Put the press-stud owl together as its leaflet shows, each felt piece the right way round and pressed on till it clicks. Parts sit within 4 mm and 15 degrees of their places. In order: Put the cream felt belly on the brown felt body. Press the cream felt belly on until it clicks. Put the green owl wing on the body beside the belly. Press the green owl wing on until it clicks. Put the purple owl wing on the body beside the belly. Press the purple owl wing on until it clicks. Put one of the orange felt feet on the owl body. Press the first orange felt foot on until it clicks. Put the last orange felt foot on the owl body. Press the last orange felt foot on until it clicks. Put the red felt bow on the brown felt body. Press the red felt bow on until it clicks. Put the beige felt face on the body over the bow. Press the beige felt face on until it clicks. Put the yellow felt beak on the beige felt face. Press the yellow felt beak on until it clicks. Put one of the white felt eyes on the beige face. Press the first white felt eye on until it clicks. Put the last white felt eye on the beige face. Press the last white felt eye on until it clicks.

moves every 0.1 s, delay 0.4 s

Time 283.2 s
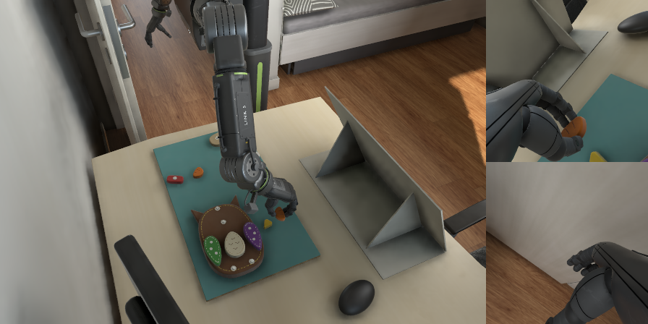C548 R402718641527596508410528466081t513490603i518589604m503590605r489590602l476588586e459620674 L520685377501600500401501488018t512477604i520446605m506447605r492466548l482465543e488592430

L482498473499547501500t500498500r500501503l501501503e508498502
L482499472499547501500t501495500r500501503e515502501
L481501471499547501500t501496499e525507500
L481502471499546500500t501496499m500501499e535513500
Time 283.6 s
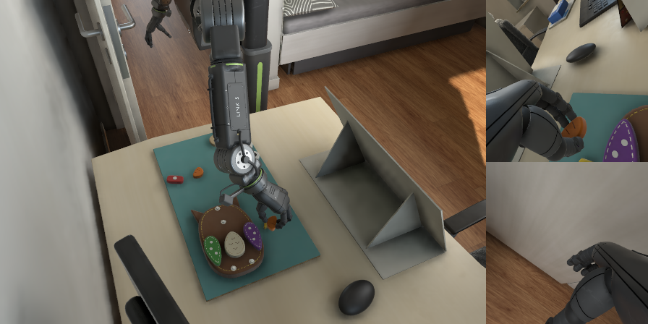C548 R402718641527596508410528466081t513490603i518589604m503590605r489590602l476588586e459620674 L515682368501600501408501538020t512478604i520446605m505446605r492465548l482465543e487587432

L482503472499539500500t501497499i500502499r500500501l500501501e539520499
L485504475499531500500e537524499
L490503483499520501500r500500501e526520499
L494502491t501493498i499503499m500502499e514512499
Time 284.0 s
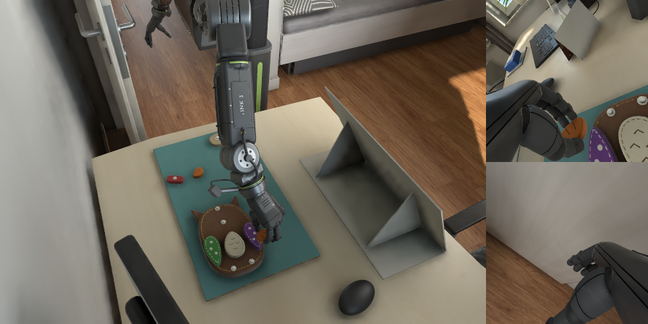C548 R402718641527596508410528466081t513490603i518589604m503590605r489590602l476588586e459620674 L509682359500600500439500579021t512479605i520445606m505446606r492466551l482466546e491587433

Lt501489498i499505499m500504499r500500498l500499499e505505500
Lt501487497i499506498m500505498l501499498
Lt501486497i499507498m500506498
Lt501488497r500500498l500499498
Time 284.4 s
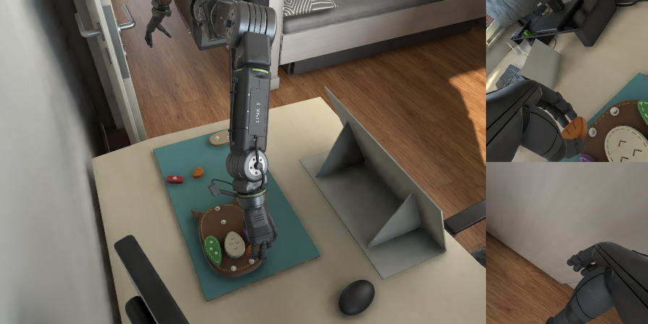C548 R402718641527596508410528466081t513490603i518589604m503590605r489590602l476588586e459620674 L504683351500600500472500596022t512480604i520445605m505446605r492466552l482467547e503593433

L500501500t501490498m499505499
L500509499500498500500t501492498i499505499m499504499r500499498l500500498
L500518498500497500500t501493499m500503499l500500499
L500522499500496499500t501495499i499504499m500502499
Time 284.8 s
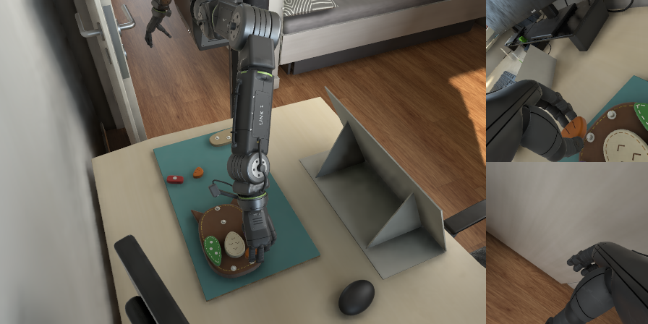C548 R402718641527596508410528466081t513490603i518589604m503590605r489590602l476588586e459620674 L503683350500600500476500597019t512478604i520446605m506446605r492466550l482466545e504595433

L500521499t501496499i500503499m500501499l500500501
L500515500t501497499i500502499r500500502
L500510500500499500500l501501502
Lt501495499r500501503l501501502
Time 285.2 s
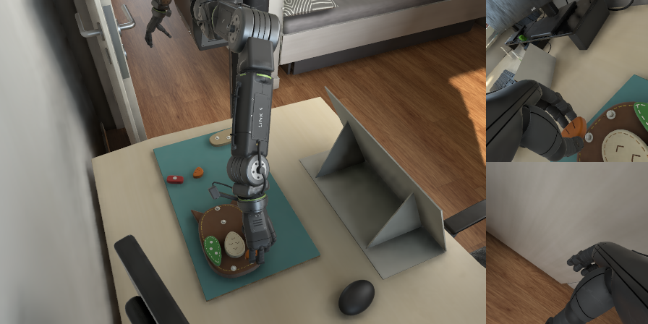C548 R402718641527596508410528466081t513490603i518589604m503590605r489590602l476588586e459620674 L503684350500600500475500597019t512478604i520446605m505447605r492465548l482465544e503596432

Lt501490498i499504499m500503499r500500501
Lt501485497i499507499m500505499r500500499l500499499
Lt501484496
Li499507498m500506498r500500498
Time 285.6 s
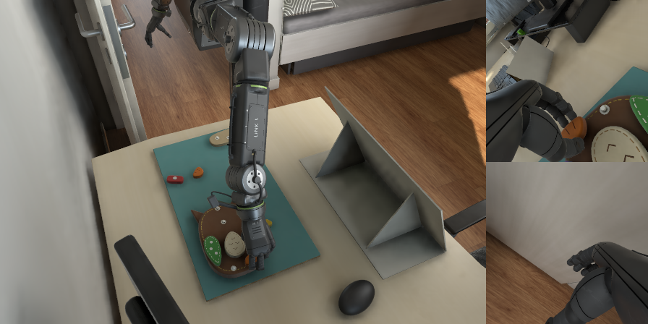C548 R402718641527596508410528466081t513490603i518589604m503590605r489590602l476588586e459620674 L503691349500600500472500596021t513480604i520445605m505446605r492465549l482466545e501600430

Lt501487497m500505498r500499498l500499498
R500500500 Lt501491498i499505499m500503499l500500499
L500500500t500497500i500501500m500501500r500500501
L500499500t500500499i500499500m500499500l500500501
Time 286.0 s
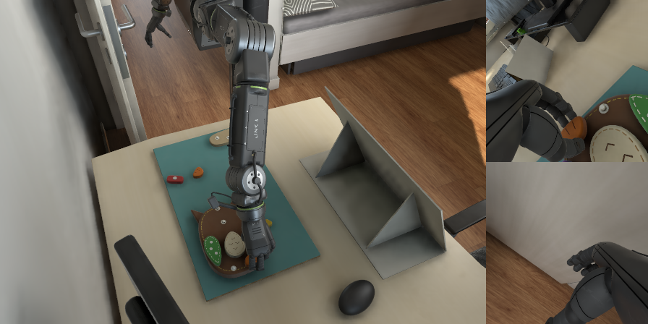C548 R402718641527596508410528466081t513490603i518589604m503590605r489590602l476588586e459620674 L503691350500600500471500596022t513480604i520445606m505446605r492465549l482465545e501601430

Lt500501500i500499500m500499500l500500501
L500500501t500501500i500498500m500498500
Lt500502500i500497500m500497500
L500499501t500505500i500493500m500493500r500501501l500500501
L500495500t500505500i500492500m500492500r500501502
L500490500t500502500i500495500r500501504l501502503
L500486501
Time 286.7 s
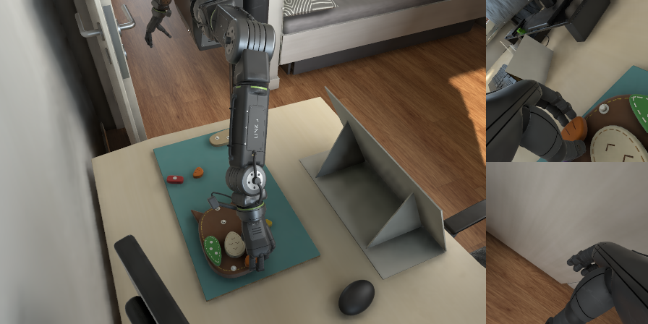C548 R402718641527596508410528466081t513490603i518589604m503590605r489590602l476588586e459621674 L503692349500600500471500596026t512482605i520443606m505444605r492465549l482465544e501601430

L500485501r500500504l500500502
L500488501r500500502l500500502
hold
Lr500500501l500501502
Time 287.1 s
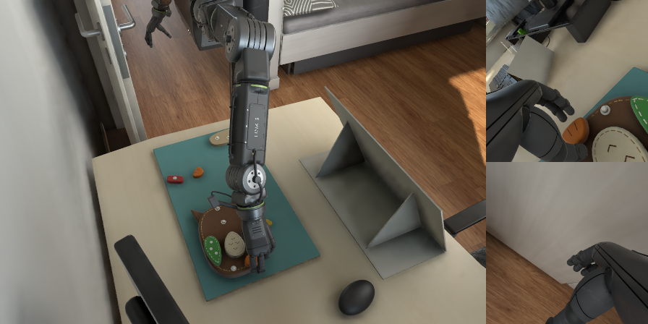C548 R402718641527596508410528466081t513490603i518589604m503590605r489590602l476588586e459620674 L503691349500600500471500596038t512487605i520436606m505436606r492466551l482466546e501600430

hold
hold
Lt500494500i500507500m500506500
L499501501t500489500i500513500m500512500
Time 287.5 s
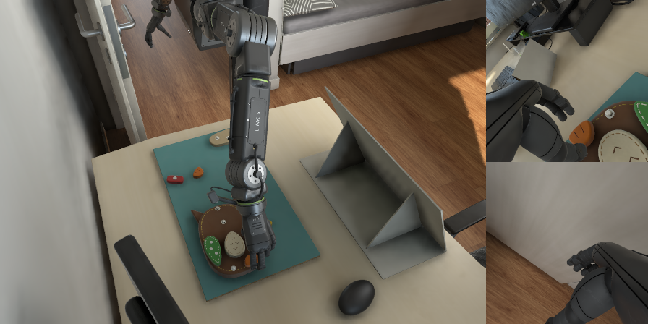C548 R402718641527596508410528466081t513490603i518589604m503590605r489590602l476588586e459620674 L503687350500600500471500596038t512486605i520436606m505435606r492466555l482467549e502597431

Lt500488500i500514500m500513500
L499502501t500489500i500507500m500506500
L499502501t500496500i500504499m500505499
L499503502t500498500m500501500
L499507502t501497499i499504499m500504499r500500499
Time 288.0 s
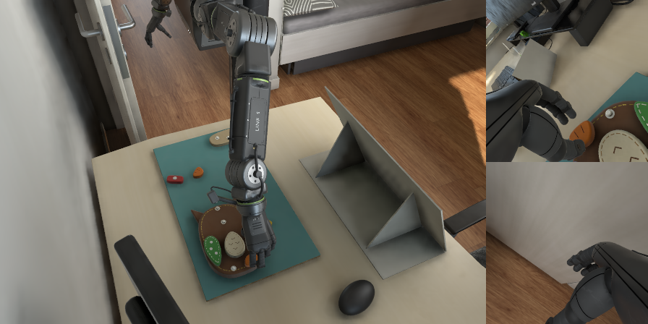C548 R402718641527596508410528466081t513490603i518589604m503590605r489590602l476588586e459620674 L503687350500600500471500596023t512479605i520444606m505443606r492466556l482467550e502597431

L500510501t500498500i500501500m500502500r499500500
L500512501t500496499i499502500m500502499
L500512500t500500501i500499500m500500501
L500512500m500499500
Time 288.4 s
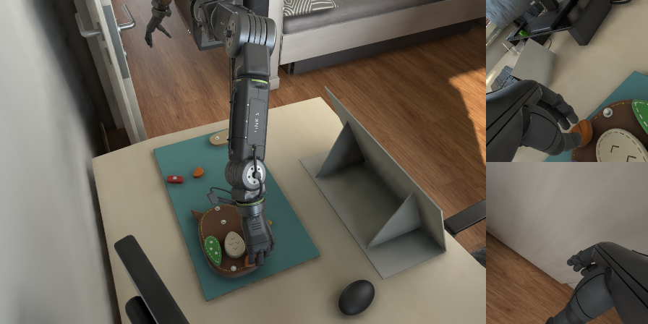C548 R402718641527596508410528466081t513490603i518589604m503590605r489590602l476588586e459620674 L503688350500600500471500596010t512472605i520450605m505449605r492466556l482467550e502598431

L501512500t500501500m500499500
Lt500501500i501498501m500499501
hold
Lt500503501
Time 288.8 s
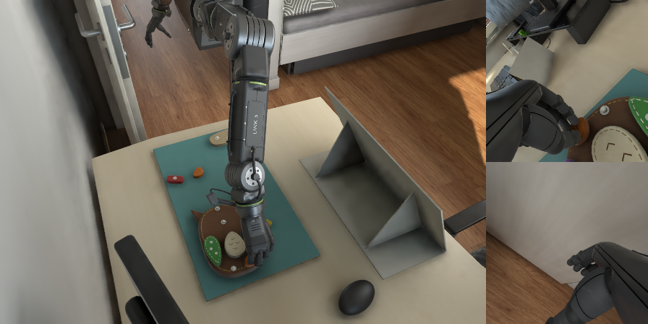C548 R402718642527596508410528466081t513490603i518589604m503590605r489590602l476588586e459620674 L503689350500600499471501596005t513470604i520452605m505452605r491466555l482467550e501599430

hold
L501509499t500506501i500495501m500496501
L501498499t500513501i501488501m500489501
L499486501501502500500t500521500i500480500m499481500
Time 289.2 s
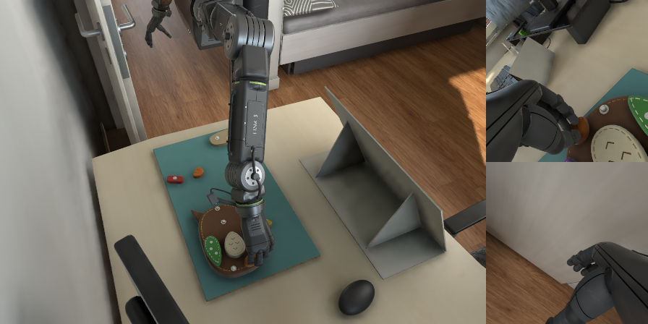C548 R402718642527596508410528466081t513490603i518589604m503590605r489590602l476588586e459621674 L503690350500600499472501596005t513469604i520452605m505451605r491466556l482467550e501599430

L493480512501511500500t500526500i500472499m499475499
L486479527500522500500i499478498m499479498
L482484541500532500500t500509500i500491500m500491500
L479489547500537500500t500502500i500500501m501499501
L478494548501540500500e550488528
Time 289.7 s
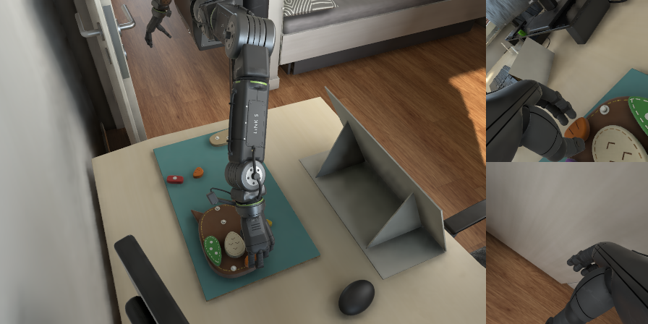C548 R402718641527596508410528466081t513490603i518589604m503590605r489590602l476588586e459621674 L503688350500600500473500596033t513484605i520438606m505438606r491466556l482467550e501598431

L478498548501541500500e573509533
L476501549501541501500i500501500e583526537
L475502549501541501500e578539537
L473503550501542501500
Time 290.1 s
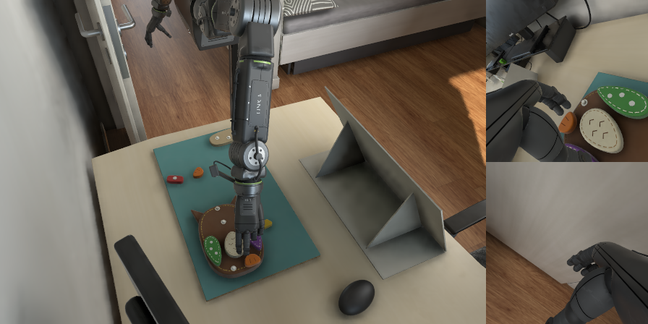C548 R402718641527596508410528466081t513490603i518589604m503590605r489590602l476588586e459620674 L497683361501600499506501600059t513496604i520424605m505425605r491466556l482467550e504588436

L472503550501542501500
L472503550501542501500e540543525
L473503549501541501500e529538520
L473504549501541501500e521534515
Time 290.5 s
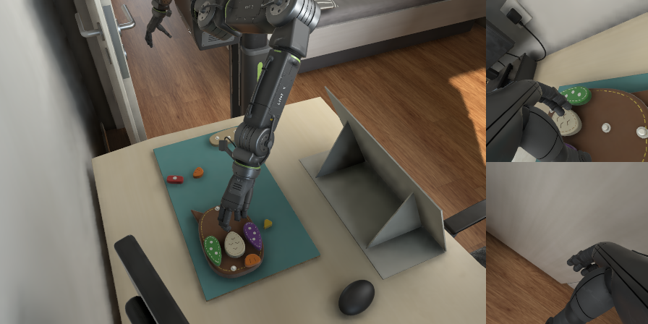C548 R402718641527596508410528466081t513490603i518589604m503590605r489590602l476588586e459620674 L491682374501600499542500591058t513496604i520426605m505425605r491466556l482467550e525591447

L474504549501541501500
L474505550501540501500
L474505550501540501500
L474506551501539501500
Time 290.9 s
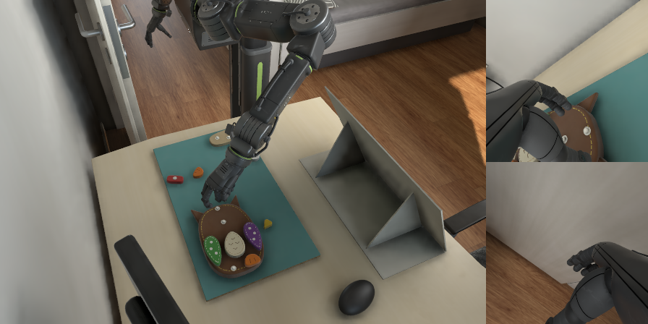C548 R402718641527596508410528466081t513490603i518589604m503590605r489590602l476588586e459620674 L482684391501600499580500559058t513496604i520426605m505426605r491466556l482467550e540604455

L474508550501538501500
L476509547501532500500
L480509541501524500500
L486507528501515500500
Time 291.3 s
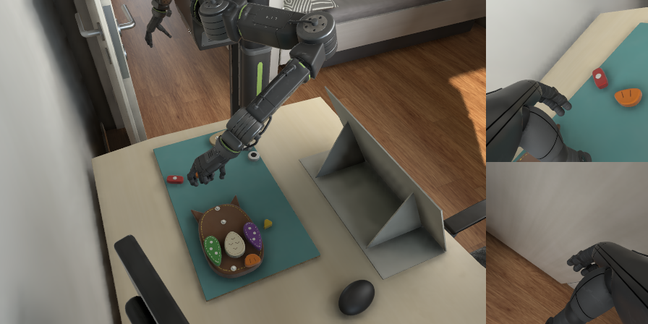C548 R402718641527596508410528466081t513490603i518589604m503590605r489590602l476588586e459620674 L474685407500600499598500520058t513496604i520426605m505426605r491466556l482467550e544612458

hold
hold
hold
hold
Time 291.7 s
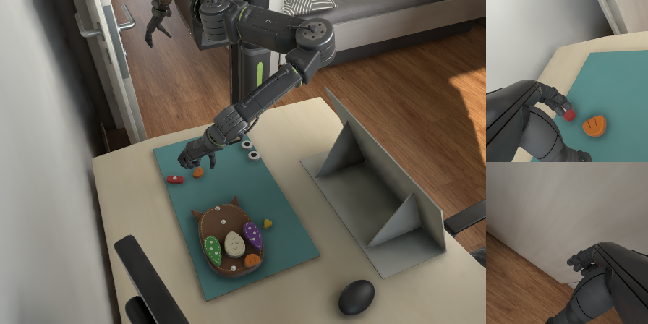C548 R402718641527596508410528466081t513490603i518589604m503590605r489590602l476588586e459620674 L467688421500600499599500487058t513496604i520426605m505426605r491466556l482467550e543616457

hold
hold
hold
hold
hold
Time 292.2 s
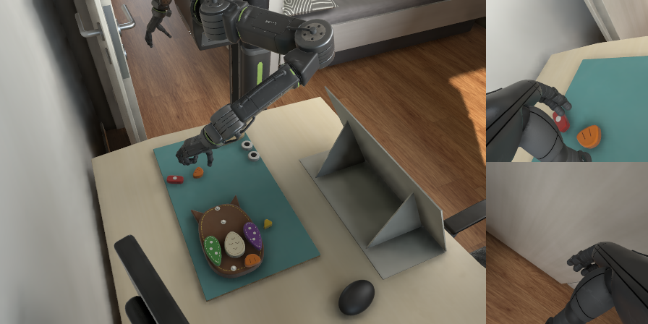C548 R402718641527596508410528466081t513490603i518589604m503590605r489590602l476588586e459620674 L466689423500600500599500483058t513496604i520426605m505426605r491466556l482467550e543616456

hold
L499512500t500494500i500505500m500506500
L499523500t500488500i500511500m500511500
L499528500499500500500t500488500i500512500m500512500
L500525500t500489500i500512500m500512500
L500518500t500490500i500505500m500505500
L500512500t500495500i500506500m500506500
Lt500497500i500504500m500504500
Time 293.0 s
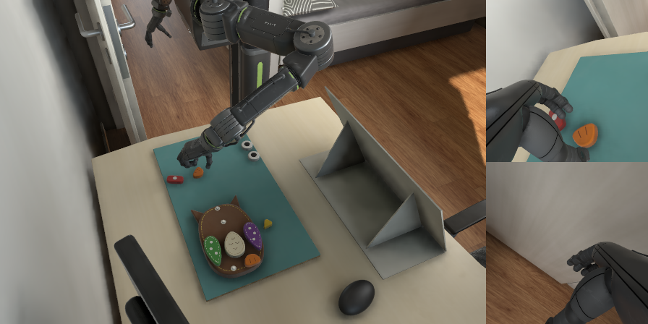C548 R402718641527596508410528466081t513490603i518589604m503590605r489590602l476588586e459620674 L465692423500600500599500483048t513491604i520431605m505431605r491466556l482467550e542617455

Lt500499499i500502499m500502499
Lt500493498i500503499m500503498r500500498l501500499
Lt501488497i499504499m500505498l501500498
Lt501488497i499505499r500500497
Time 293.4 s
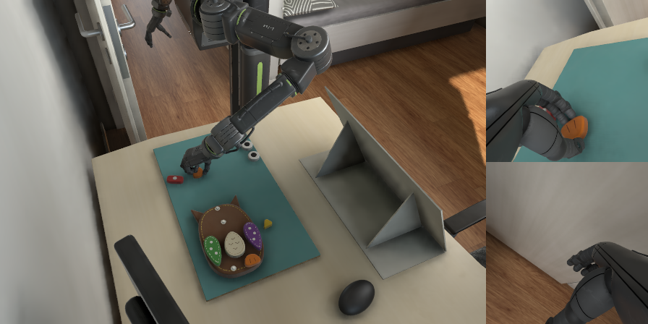C548 R402718641527596508410528466081t513490603i518589604m503590605r489590602l476588586e459620674 L465699423500600500599500483025t513479605i520442606m505441606r491466556l482467550e541619453

Lt501488497i499506498m499507498l501500498
Lr500500498l501500498
Li500506499r500500498
L500498500r500500498l500500498
L500489500
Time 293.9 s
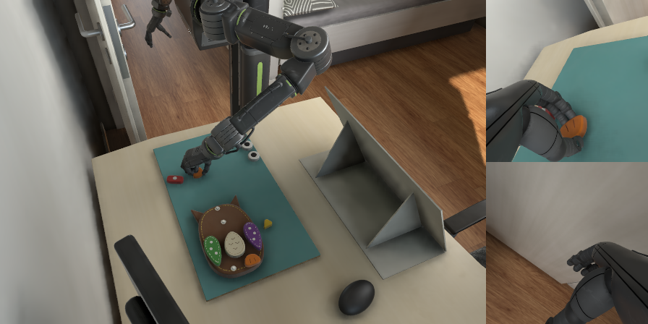C548 R402718641527596508410528466081t513490603i518589604m503590605r489590602l476588586e459620674 L465699423500600499599500483021t513477604i520444605m506443605r491466553l482467548e541619453

L501478498500499500500m500506499r500500498l500500498
L504469488500490500500
L508467476500480500500t501489497i499506498r500499498l500499498
L511470466500471500500
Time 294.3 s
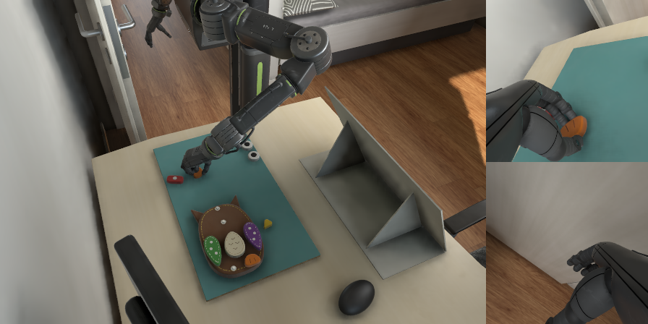C548 R402718641527596508410528466081t513490603i518589604m503590605r489590602l476588586e459620674 L465699423500600499599500483019t513476604i520445605m505444605r491467551l482467546e541619453

L513476460500465500500
L514483458500462500500
L514487457500461500500t500488497i499505499m500506498r500499499l500499500
L514490456500460500500
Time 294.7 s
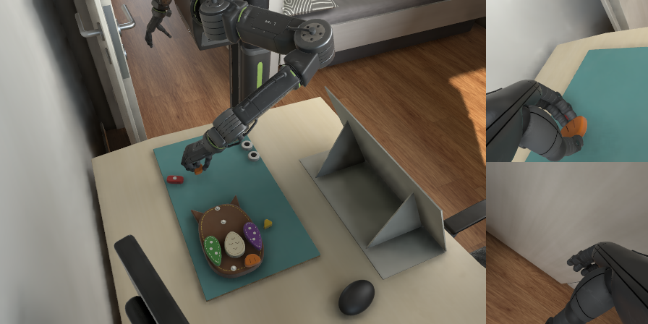C548 R402718641527596508410528466081t513490603i518589604m503590605r489590602l476588586e459620674 L467690419500600499600500495019t513476604i520446605m505445605r492466549l482467544e543616456

L515491456499460500500
L515493455499459500500
L514495455499460500500t500490498m500505498r500499499e459452479
L513496456499461501500t500491498i500504499e461464479
